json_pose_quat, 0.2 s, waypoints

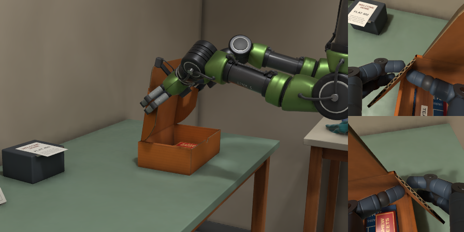R 621 -85 172, 74 -5 -67, -6 -100 0, 8, tips 0 -10 127, 12 9 130, -12 20 131. L 612 152 173, 73 11 -67, 14 -99 0, 7, tips 0 9 127, 12 -10 129, -12 -20 131. Base. Camera -36 1316 455, 42 -88 -22, -90 -44 3
{"right": {"position": [0.621, -0.085, 0.172], "rotation": [0.013, 0.913, -0.028, 0.406], "gripper": 0.008, "thumb": [0.000, -0.010, 0.127], "index": [0.012, 0.009, 0.130], "middle": [-0.012, 0.020, 0.131]}, "left": {"position": [0.612, 0.152, 0.173], "rotation": [0.029, -0.912, -0.065, -0.405], "gripper": 0.007, "thumb": [0.000, 0.009, 0.127], "index": [0.012, -0.010, 0.129], "middle": [-0.012, -0.020, 0.131]}, "base": [0.000, 0.000, 0.000]}

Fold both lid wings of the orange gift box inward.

{"right": {"position": [0.595, -0.079, 0.169], "rotation": [0.013, 0.913, -0.029, 0.406], "gripper": 0.000, "thumb": [0.000, -0.005, 0.124], "index": [0.012, 0.004, 0.127], "middle": [-0.012, 0.010, 0.127]}, "left": {"position": [0.588, 0.140, 0.170], "rotation": [0.029, -0.912, -0.066, -0.405], "gripper": 0.000, "thumb": [0.000, 0.004, 0.123], "index": [0.012, -0.005, 0.127], "middle": [-0.012, -0.010, 0.127]}, "base": [0.001, 0.000, 0.000]}
